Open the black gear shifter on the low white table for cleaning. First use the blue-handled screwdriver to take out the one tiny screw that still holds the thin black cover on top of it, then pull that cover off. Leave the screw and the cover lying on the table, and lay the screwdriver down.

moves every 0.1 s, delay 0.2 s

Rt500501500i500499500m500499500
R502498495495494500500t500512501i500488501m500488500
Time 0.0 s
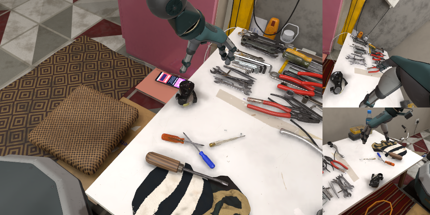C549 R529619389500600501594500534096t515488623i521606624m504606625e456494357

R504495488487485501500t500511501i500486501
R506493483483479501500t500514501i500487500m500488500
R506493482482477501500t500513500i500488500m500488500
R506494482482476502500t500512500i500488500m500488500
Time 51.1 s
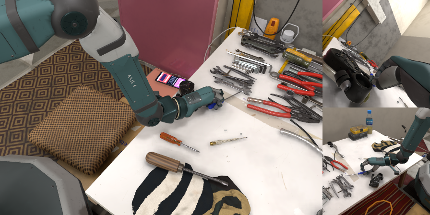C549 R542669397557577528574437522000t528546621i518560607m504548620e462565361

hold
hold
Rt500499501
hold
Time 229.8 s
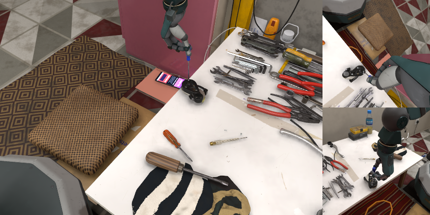C549 R521636423565574482437565541000t528542623i518559607m504547620e444539376

R498503499495481502500
R499503499495481503500
R500503499495481503500
R500503499496481503500
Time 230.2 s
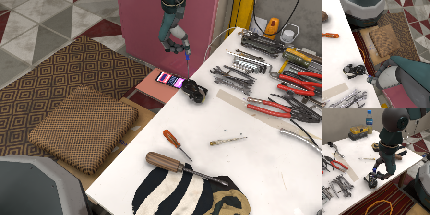C549 R520636424566575494427566520000t528542623i518559607m504547620e444540376

R500503499496481504500
R500503499496481504500
R501502498496481504500
R501502497497481504500t497503499
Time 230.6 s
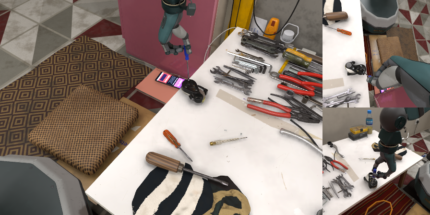C549 R520636424562578509423563492000t528542623i518559607m504547620e445541376

R501502498497483504500
R501502498498489503500
Rt495502500
hold
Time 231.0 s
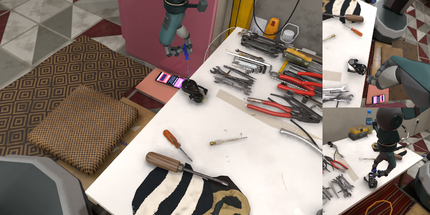C549 R520636424554581522425558468000t529542623i518559607m504547620e446543376

Rt494502500
hold
hold
R500502501
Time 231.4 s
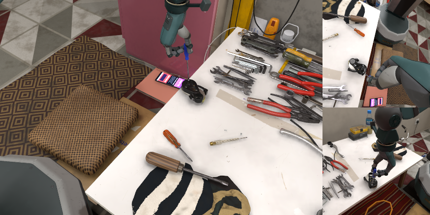C549 R520636424552582523426557465000t529542623i518559607m504547620e446544376

R499501502
R499499502
R499498501
hold
hold
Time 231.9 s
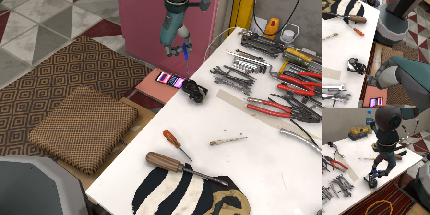C549 R519636425552582523426557465000t529542623i518559607m504548620e446544377

R500499500
R500499500500499500500
hold
hold
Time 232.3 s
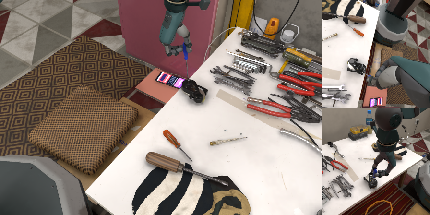C549 R519635425552582523425557465000t529542623i518560607m504548620e446544377

R500498500
R500497500
R500497500
R500498500500503500500
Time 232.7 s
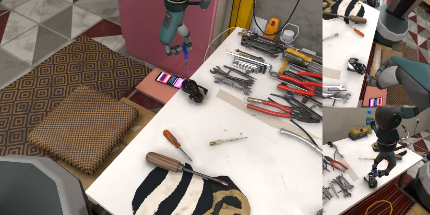C549 R519635425552582524426557465000t529542623i518560607m504548620e446543376

R500499501502519496500
R499500503505535493500
R499500502508544492500
R501499501509546493500
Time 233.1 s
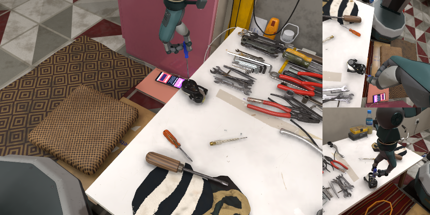C549 R520634425558580515423560480000t529542623i518560607m504548620e445543376

R504499499510547495500
R506498498511547497500
R507498497511548499500
R508498496511549501500
